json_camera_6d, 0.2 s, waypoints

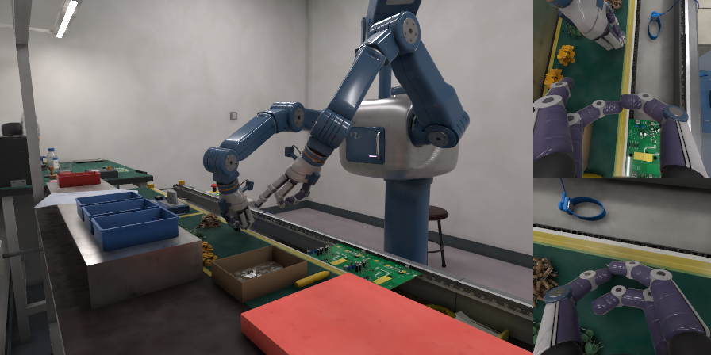R -73 156 988, 20 85 49, 76 18 -62, 0, tips 0 -22 137, 12 -8 135, -12 -22 98. L 46 68 860, -41 76 51, 78 0 63, 29, tips 0 6 126, 12 -74 147, -12 -6 129. Camera 394, -1 -99 -15
{"right": {"position": [-0.073, 0.156, 0.988], "rotation": [0.613, -0.498, 0.613, 0.765, 0.181, -0.619], "gripper": 0.000, "thumb": [0.000, -0.022, 0.137], "index": [0.012, -0.008, 0.135], "middle": [-0.012, -0.022, 0.098]}, "left": {"position": [0.046, 0.068, 0.860], "rotation": [-0.475, -0.655, 0.587, 0.779, -0.004, 0.627], "gripper": 0.029, "thumb": [0.000, 0.006, 0.126], "index": [0.012, -0.074, 0.147], "middle": [-0.012, -0.006, 0.129]}}

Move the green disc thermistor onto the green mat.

{"right": {"position": [-0.072, 0.156, 0.988], "rotation": [0.580, -0.520, 0.627, 0.779, 0.132, -0.612], "gripper": 0.000, "thumb": [0.000, -0.021, 0.136], "index": [0.012, -0.010, 0.134], "middle": [-0.012, -0.021, 0.098]}, "left": {"position": [0.046, 0.068, 0.860], "rotation": [-0.475, -0.655, 0.587, 0.779, -0.004, 0.627], "gripper": 0.029, "thumb": [0.000, 0.006, 0.126], "index": [0.012, -0.074, 0.147], "middle": [-0.012, -0.006, 0.128]}}
